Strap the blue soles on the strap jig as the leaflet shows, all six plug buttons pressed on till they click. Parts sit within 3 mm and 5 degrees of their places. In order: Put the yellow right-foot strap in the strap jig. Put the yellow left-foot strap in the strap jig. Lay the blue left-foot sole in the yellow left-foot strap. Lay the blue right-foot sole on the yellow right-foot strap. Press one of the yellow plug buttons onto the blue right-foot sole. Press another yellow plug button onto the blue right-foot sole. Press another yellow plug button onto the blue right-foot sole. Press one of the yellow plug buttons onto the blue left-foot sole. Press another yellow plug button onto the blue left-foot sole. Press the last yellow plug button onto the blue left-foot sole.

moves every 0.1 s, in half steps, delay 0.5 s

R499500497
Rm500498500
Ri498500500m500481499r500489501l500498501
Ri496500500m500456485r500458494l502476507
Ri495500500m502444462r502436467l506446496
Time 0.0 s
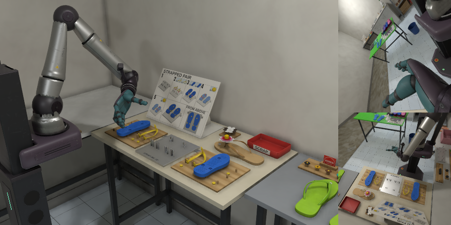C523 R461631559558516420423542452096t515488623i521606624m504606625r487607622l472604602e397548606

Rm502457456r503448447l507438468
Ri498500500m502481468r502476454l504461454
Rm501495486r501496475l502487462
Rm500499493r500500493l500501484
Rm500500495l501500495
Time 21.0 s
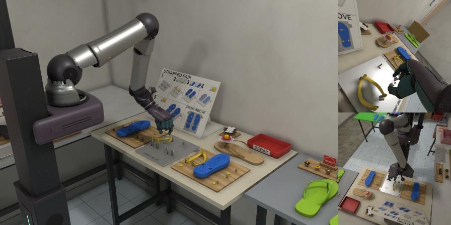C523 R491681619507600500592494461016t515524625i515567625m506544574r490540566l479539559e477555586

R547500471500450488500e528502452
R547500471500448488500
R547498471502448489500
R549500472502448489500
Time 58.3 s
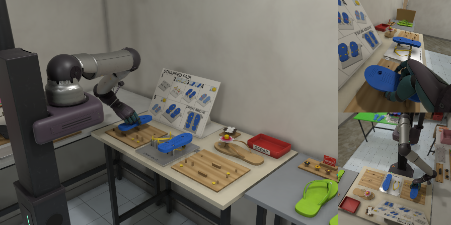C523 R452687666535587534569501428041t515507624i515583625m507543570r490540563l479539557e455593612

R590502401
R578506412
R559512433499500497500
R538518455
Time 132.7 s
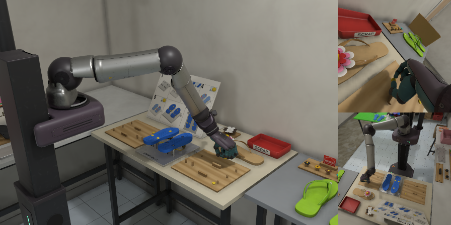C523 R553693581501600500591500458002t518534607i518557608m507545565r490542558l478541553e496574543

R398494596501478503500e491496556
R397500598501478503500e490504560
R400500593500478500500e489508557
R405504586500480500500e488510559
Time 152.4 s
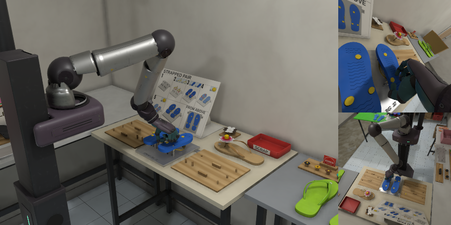C523 R492691608501600500599499489013t517527606i517567607m506544574r490540565l478540559e491567564

R464500612500480500500
R460498622500478500500
R458498625501476498500e467520574
R457500627503476499500e468528569
R457504627503476499500
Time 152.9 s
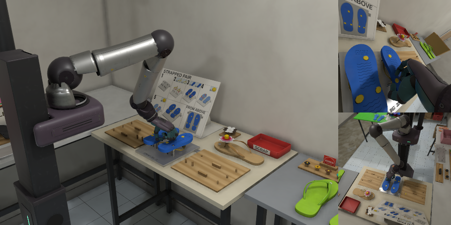C523 R490691615501600500600499494014t517527607i518567608m506544574r490540566l478539559e489569569

R458508625502478501500
R462518616500478500500
R466524602500480500500
R474534578501484498500
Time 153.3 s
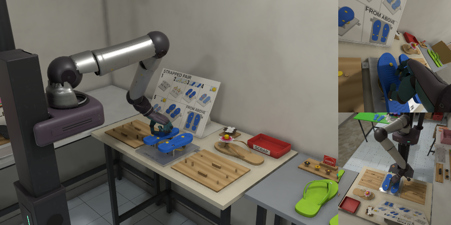C523 R484691633501600500600499505014t517527607i518567608m506544574r490540566l478539559e486571578

R482540555503490499500
R490538531
hold
hold
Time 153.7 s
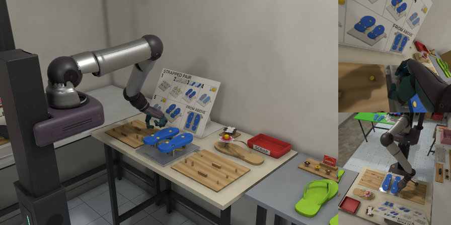C523 R477693655500600500598500519014t517527607i518567608m506544574r490540566l478539559e478578592

hold
R499500497
hold
hold
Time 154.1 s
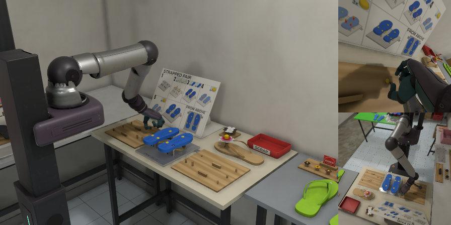C523 R475699662501600501597499523014t517527607i518567608m506544574r490540566l478539559e474584597

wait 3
R499510502499498502500
R497522505497498501500
R497530505
R498528503
R498520499
hold
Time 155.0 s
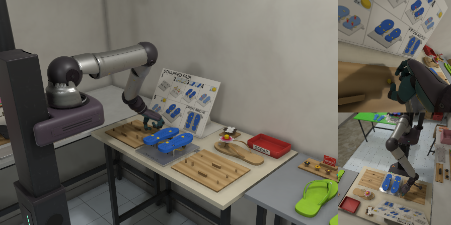C523 R475700662501600501597499523014t517527607i518567608m506544574r490540566l478539559e474584597

hold
hold
Rt500505500i500495500
hold
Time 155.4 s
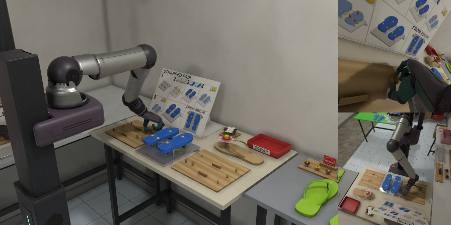C523 R474704663500600500597500524014t517527607i518567608m506544574r490540566l478539559e473588599

hold
Ri500495500
Rt500501500i500495500
Rt500502500
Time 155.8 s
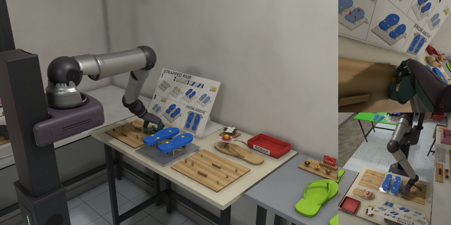C523 R474705663500600500597500524014t517527607i518567608m506544574r490540566l478539559e472589599

Rt501503500i501495500
Rt500503500i500495500
Rt500499499i500499499
Rt500502498i500498498m500500499r500500499l501500499
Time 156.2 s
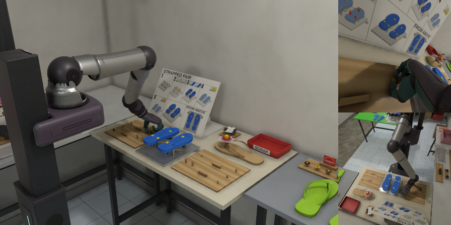C523 R474705663500600500597500524005t517532607i518560608m507544574r490540566l478539559e472589599

Ri501498498m500500497r500500497l501500497
Rt501504499i501497499
Rm500500497r500500497
Rm500500497r500500497l500500498
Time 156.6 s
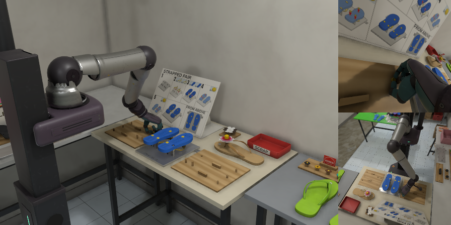C523 R474705663500600500597500524003t517533607i518557609m507544574r490540566l478539559e472588599

Rm500500497l500500498
Rt500503498m500500497r500500497l500500498
hold
R500486496m500500497r500501498l500501498e506496494
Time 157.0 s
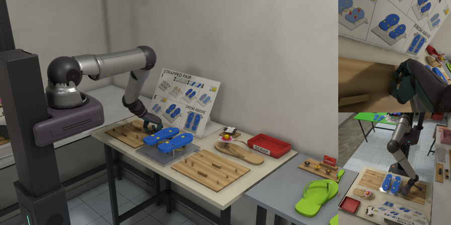C523 R474705663500600500597500524002t517533606i519557608m507544571r490540563l479539557e472589599

R502460494500502500500e513474487
R507428478500504500500
R516404456500510500500r499501499
R528404426500514500500
R540418400500520500500
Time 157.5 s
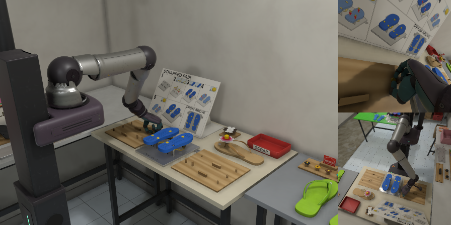C523 R474705663500600500597500524002t518534606i519557608m507544567r491540560l479540554e472588599

R548440381500524500500e547434419
R551462369499526502500
R552478362499526502500
R552488362499528502500
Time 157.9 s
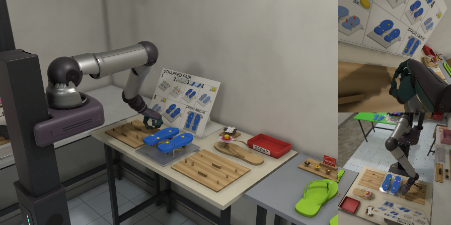C523 R476694660500600500598500521002t517534606i519557608m507544565r490541558l479541553e477578594

R553494361500528500500e533474414
R552498362500528500500e530480415
R552502367500526500500e528482411
R548504376500524500500e522484421
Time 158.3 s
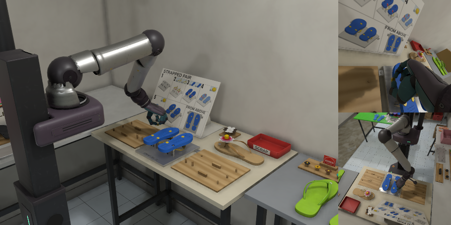C523 R482685644500600500599500510002t517534606i519557608m507544565r490541558l478541553e482570584

R540506393500522500500e517490433
R532508413498518499500e512496451
R522510440498512499500
R512508467
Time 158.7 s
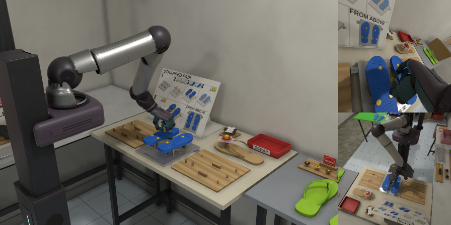C523 R492684620500600500600500493002t517534606i519557608m507544565r490541558l478541553e489564567

hold
R500500496
hold
hold
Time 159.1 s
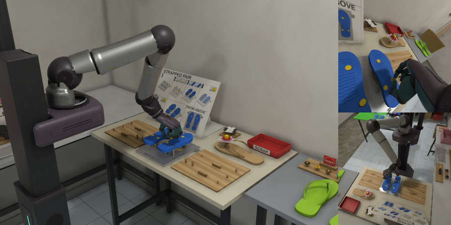C523 R498685605500600500598500482002t517534606i519557608m507544565r490541558l478541553e491563559

hold
hold
R498498499
hold
Rt501502499i500496497r500501500
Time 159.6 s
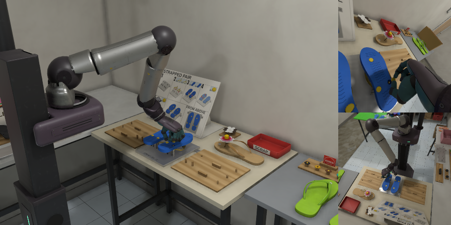C523 R500686601500600500598500480002t517534606i519557608m507544565r490541558l478541553e492563557

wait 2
R497508498
R496518500500502500500
R496524500
R496524500
R497518498
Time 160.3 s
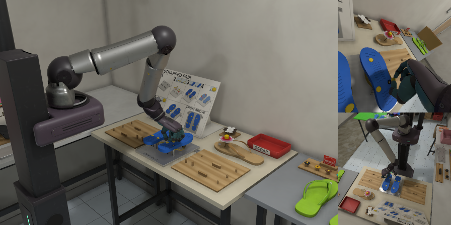C523 R500686601500600500598500480002t518534607i518557608m507544565r490542558l478541553e492563557

R498514499
R498508499
R498508499
hold
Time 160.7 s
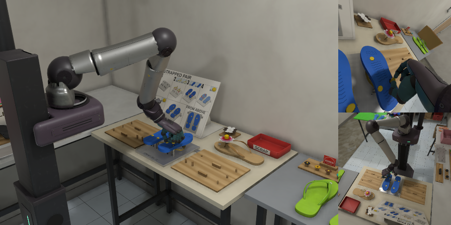C523 R499689601500600500598500479002t518534607i518557607m507544565r490542558l478541553e492566558

hold
hold
hold
hold
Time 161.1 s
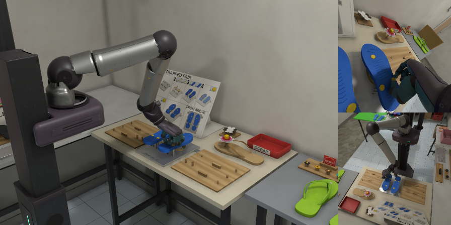C523 R499691601500600500598500479002t518534607i518557607m507544565r490542558l478541553e492567559

R498504499
R497506498
R497510498
R497512498
R497514498
R497514498
hold
